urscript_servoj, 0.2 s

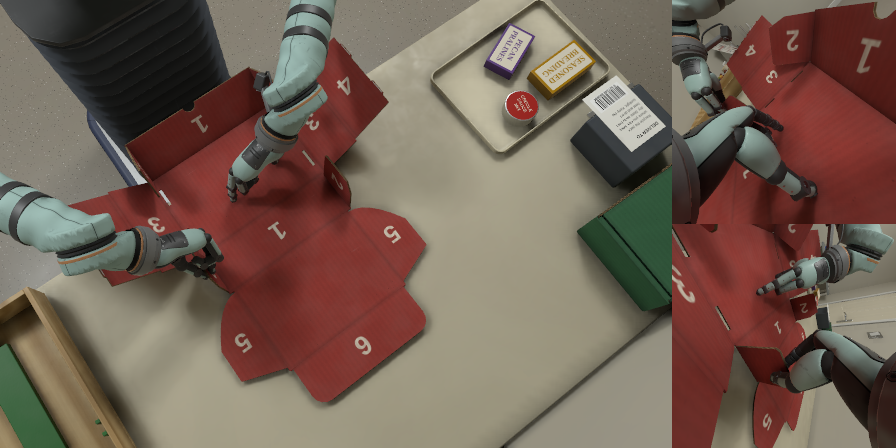R joints 44 29 -24 77 86 -74 -55, 595 -131 61, 47 0 -88, -1 100 0, 0, tips 13 34 104, 14 44 105, 5 37 60. L joints 47 21 -40 77 88 -78 -19, 495 11 12, 1 -1 -100, -16 99 -1, 57, tips 14 9 102, 13 -84 105, 5 -37 62. Torso joints 277. Base. Camera 863 -96 966, -23 17 -96, 59 81 1
servoj([0.7731, 0.5010, -0.4251, 1.3403, 1.5044, -1.2978, -0.9678]) # right
rq_move(255) # right
set_thumb([0.013, 0.034, 0.104]) # right
set_index([0.014, 0.044, 0.105]) # right
set_middle([0.005, 0.037, 0.060]) # right
servoj([0.8208, 0.3706, -0.6967, 1.3526, 1.5378, -1.3658, -0.3231]) # left
rq_move(74) # left
set_thumb([0.014, 0.009, 0.102]) # left
set_index([0.013, -0.084, 0.105]) # left
set_middle([0.005, -0.037, 0.062]) # left
set_torso([0.277])
set_base([0.000, 0.000, 0.0000])

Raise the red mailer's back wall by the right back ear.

servoj([0.7276, 0.5275, -0.4284, 1.4589, 1.4605, -1.2878, -0.9039]) # right
set_thumb([0.016, 0.054, 0.094]) # right
set_index([0.018, 0.022, 0.093]) # right
set_middle([0.005, 0.037, 0.058]) # right
servoj([0.8123, 0.3647, -0.7030, 1.3360, 1.5207, -1.3563, -0.3312]) # left
rq_move(120) # left
set_thumb([0.017, 0.007, 0.102]) # left
set_index([0.014, -0.074, 0.107]) # left
set_base([0.000, 0.000, -0.0001])
